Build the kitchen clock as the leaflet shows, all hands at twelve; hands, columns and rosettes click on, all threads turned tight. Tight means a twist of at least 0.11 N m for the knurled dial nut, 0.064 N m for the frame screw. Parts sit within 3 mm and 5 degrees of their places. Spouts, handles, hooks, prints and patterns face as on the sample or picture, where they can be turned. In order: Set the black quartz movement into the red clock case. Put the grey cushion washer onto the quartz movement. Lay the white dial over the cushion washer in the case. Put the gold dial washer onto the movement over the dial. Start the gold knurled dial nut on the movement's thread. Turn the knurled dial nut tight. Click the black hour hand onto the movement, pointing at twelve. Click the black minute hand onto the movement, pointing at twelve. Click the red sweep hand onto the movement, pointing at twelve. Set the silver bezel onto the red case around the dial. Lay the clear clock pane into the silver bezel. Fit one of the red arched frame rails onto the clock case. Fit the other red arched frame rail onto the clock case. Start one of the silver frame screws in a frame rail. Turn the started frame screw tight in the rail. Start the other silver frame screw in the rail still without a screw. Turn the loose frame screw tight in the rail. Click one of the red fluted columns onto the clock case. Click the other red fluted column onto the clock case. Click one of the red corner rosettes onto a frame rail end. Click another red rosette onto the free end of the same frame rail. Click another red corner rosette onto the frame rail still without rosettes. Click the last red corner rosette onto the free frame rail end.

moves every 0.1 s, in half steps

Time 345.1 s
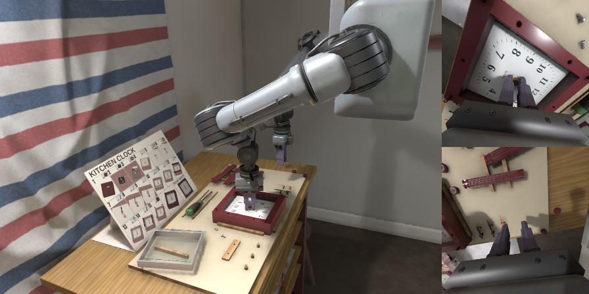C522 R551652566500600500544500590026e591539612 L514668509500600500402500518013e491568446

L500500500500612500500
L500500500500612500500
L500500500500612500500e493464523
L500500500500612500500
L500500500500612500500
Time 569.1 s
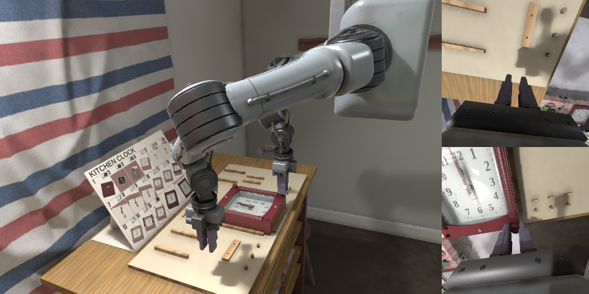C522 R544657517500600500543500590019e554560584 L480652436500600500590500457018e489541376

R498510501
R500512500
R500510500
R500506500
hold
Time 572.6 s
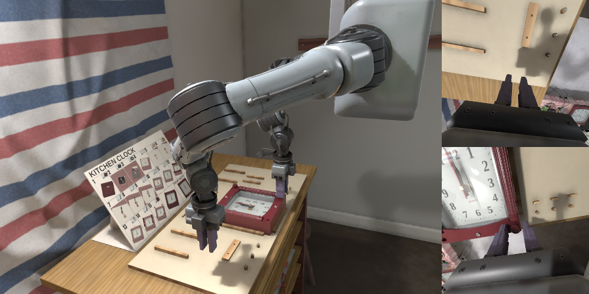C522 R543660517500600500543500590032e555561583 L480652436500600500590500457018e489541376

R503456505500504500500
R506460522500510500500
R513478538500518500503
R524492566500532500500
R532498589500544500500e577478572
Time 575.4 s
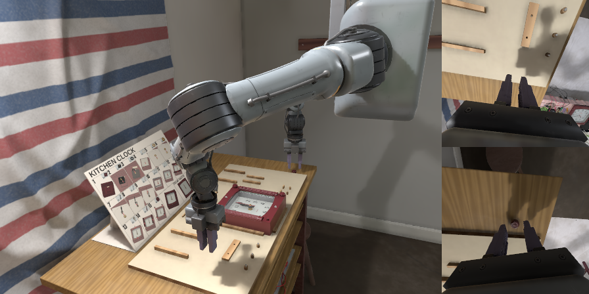C522 R570672595501600500598499482035e618548614 L480652436500600500590500457018e489541376

R500518500e487504500
R500524500501500502500
R498520501
R502514499
hold
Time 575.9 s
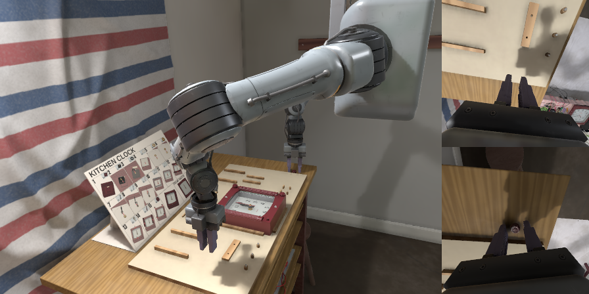C522 R570677595500600500598500482035e616550613 L480652436500600500590500457018e489541376

hold
R500500500500500500465
hold
hold
hold
hold
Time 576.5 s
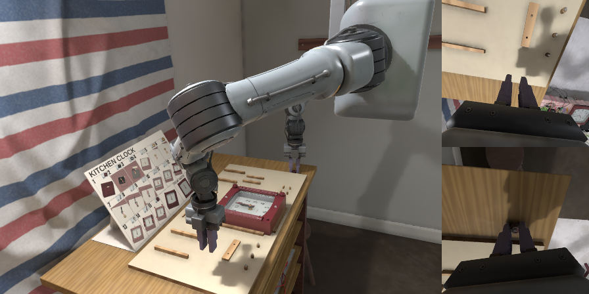C522 R570677595500600500598500482019e616550613 L480652436500600500590500457018e489541376

hold
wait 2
R500486500
R499470498
R496446491500496500500
R492426477500492500500
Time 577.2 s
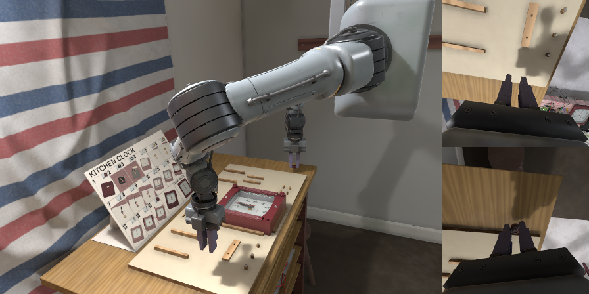C522 R570668593499600500599501484019e619547614 L480652436500600500590500457018e489541376

R482422451499484498500
R472432425499476498500
R464458402500470500500e439502502
R460482389500466500500
R456494381499462498500
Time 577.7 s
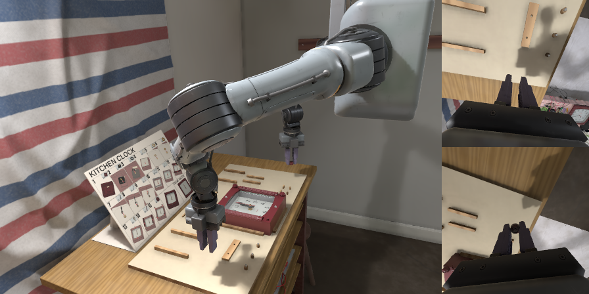C522 R561655569500600500599500511019e609545614 L480652436500600500590500457018e489541376

R458498381499462498500
R458500381500462500500e374534461
R459500382500462500500e373532449
R457500383500462500500e378532435
R457502383500462500500e383530422
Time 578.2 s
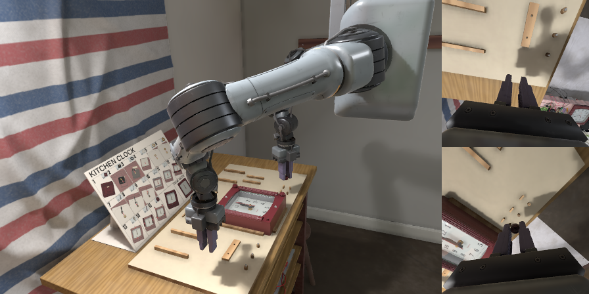C522 R549655536500600501589500546019e574555602 L480652436500600500590500457018e489541376

R456500381500462500500e389526412
R456500381500464500500e398522404
R458500381498464501500e400500394
R459500382499462498500e408488386
R457500383500462500500e427496384
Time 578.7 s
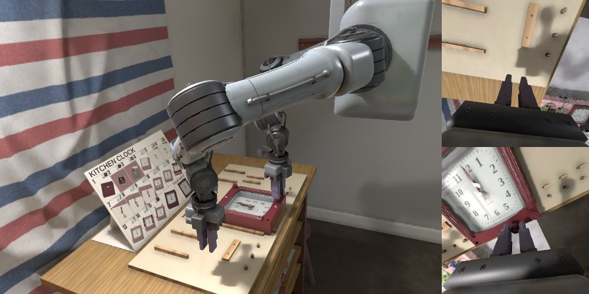C522 R537655503500600501566499575019e545558573 L480652436500600500590500457018e489541376

R460500384500462500500e445504386
R463502396500466500500e459502398
R469504413498472501500
R479506439498482501500
R488506464500490500500
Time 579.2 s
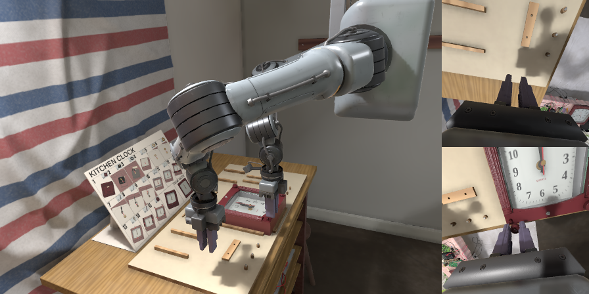C522 R529656479500600500545500589019e535559547 L480652436500600500590500457018e489541376

R493504485500494500500
hold
hold
R500500500
hold
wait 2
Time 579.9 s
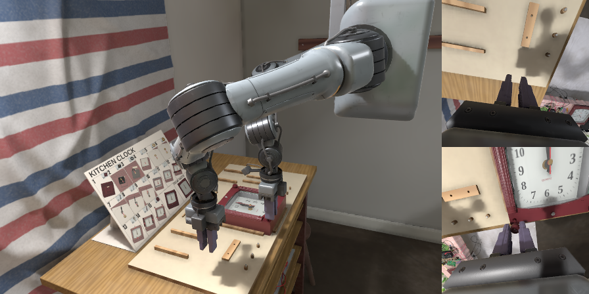C522 R528657478500600500543500590019e535559545 L480652436500600500590500457018e489541376

R495502503
R491504504
R487504506
R489504505
R493506503
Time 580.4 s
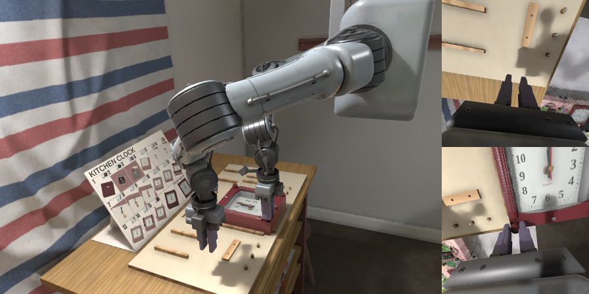C522 R526658479500600500543500590019e535559546 L480652436500600500590500457018e489541376

R498510501
R500512500
R500512500
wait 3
R502510499
R502508499
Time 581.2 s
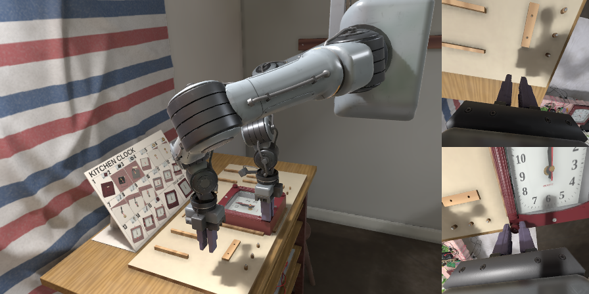C522 R526659480500600501543499590019e535559545 L480652436500600500590500457018e489541376

R502508499498500501500
R502504499
R502496499
hold
hold
